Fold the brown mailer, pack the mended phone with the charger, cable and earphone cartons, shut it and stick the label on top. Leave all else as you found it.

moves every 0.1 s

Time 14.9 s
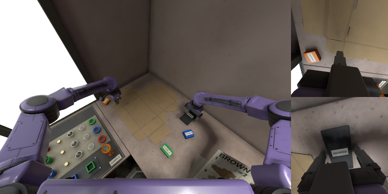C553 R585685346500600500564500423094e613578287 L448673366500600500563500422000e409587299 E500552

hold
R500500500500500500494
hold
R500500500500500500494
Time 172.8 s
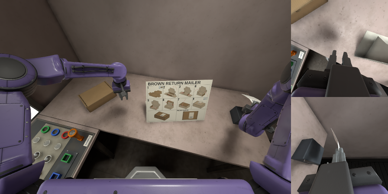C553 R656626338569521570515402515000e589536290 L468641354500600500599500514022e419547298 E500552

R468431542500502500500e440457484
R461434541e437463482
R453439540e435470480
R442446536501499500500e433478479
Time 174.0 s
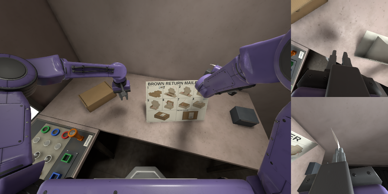C553 R595590363564520574513402515000e551514271 L468641354500600500599500514022e419548298 E500552

R412499507501494500500e503501502
R417499506501495500500e499504506
R423499506501495500500e498507510
R433499505e498508512
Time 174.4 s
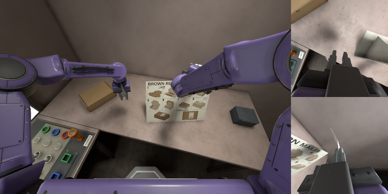C553 R572590365560519577512402515000e551514271 L468641354500600500599500514022e419547298 E500552

R444499505500497500500e495507510
R463499503500498500500e495505507
R480499502
hold
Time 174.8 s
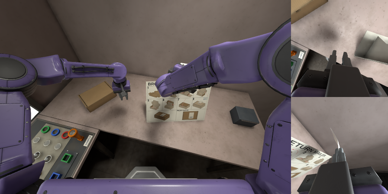C553 R555590366558519579511402515000e550516274 L468641354500600500599500514022e419547298 E500552

hold
hold
hold
B501500501
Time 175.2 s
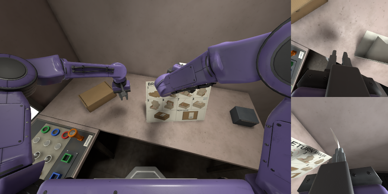C553 R554590366558519579511402515000e550516274 L468642354500600500599500514022e419548298 E500552

B507500508
B518500521
R498501502 L499501502 B531501537
R497503506 L497503504 B542502550
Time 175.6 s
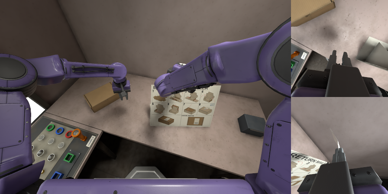C553 R553589366558519580512402515000e550516272 L468641355500600501599500514022e420548299 E500552

R496503506 B551503560
B558503567
R498500501 B561504571
B561504572
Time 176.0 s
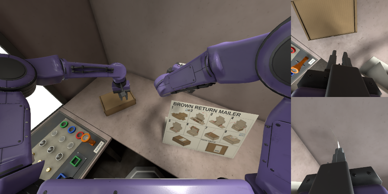C553 R553590366558519579512402515000e550516269 L467642354500600500599500514022e421547297 E500552

B558504568
B553503561
B545502552
B534502540
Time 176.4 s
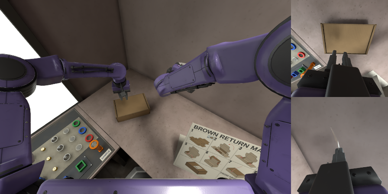C553 R553590366558519579511402516000e549516273 L468642353500600500599500514022e419547297 E500552

B522501526
R502497494
L503497497
R504498495
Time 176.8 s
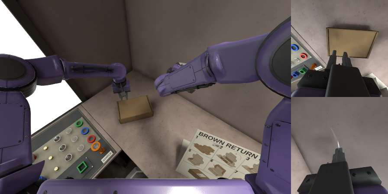C553 R554590366558519579511402515000e549516274 L468641354500600500599500514022e419548298 E500552

hold
hold
hold
L499501500
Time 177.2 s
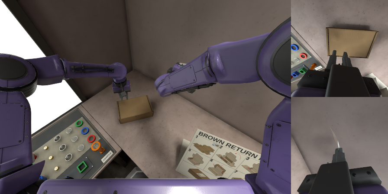C553 R554590366558519579511402516000e550516273 L468642354500600500599500514022e420547297 E500552

hold
hold
hold
hold
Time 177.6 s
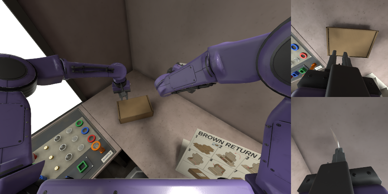C553 R554590366558519579511402515000e549516274 L468642354500600500599500514022e419547298 E500552

R490511497500498500500e504505509
R480523493500496500500e500511515
R466539488499494500500e492519522
R456550485499492500500e488528529
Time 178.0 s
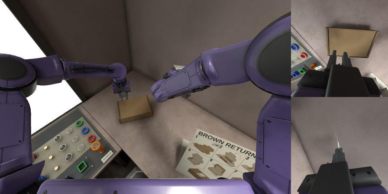C553 R547597364555520582511402516000e549519278 L468641354500600500599500514022e419547298 E500552

R447559482499491501500e487537536
R442564480499490501500e491547542
R441566480498489501500e492556544
R441566479498489501500e494564543 L502500501
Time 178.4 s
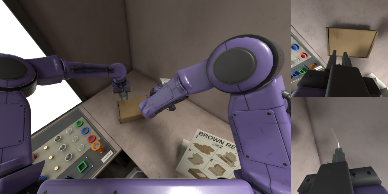C553 R530617358546521586509402519000e546532290 L468642354500600500599500514022e419548298 E500552

R441566479498489501500e497574541 L507500505500499500500
R440565479499489501500e495580534 L514500511500497500500
R437561480499489501500e495586527 L522500518500495500500
R434556481499489501500e494587518 L528501524500494500500
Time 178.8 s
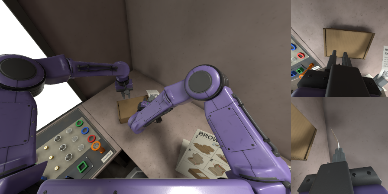C553 R510637352535523591508403521000e544556301 L472642358500600500598500518022e423549300 E500552

R435545483499490501500e491580509 L530500526500494500500
R438536485499492500500e491574501 L530500525500494500500
R445525489499493500500e491562496 L527500522500494500500
R455518492499494500500e489546493 L522500518
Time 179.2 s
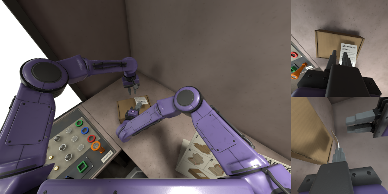C553 R491648347528524593507403523000e541580303 L481641365500600499597500524022e433554303 E500552

R471510495500496500500e492527494 L515500512
R484505497
L504500503501499500500
hold
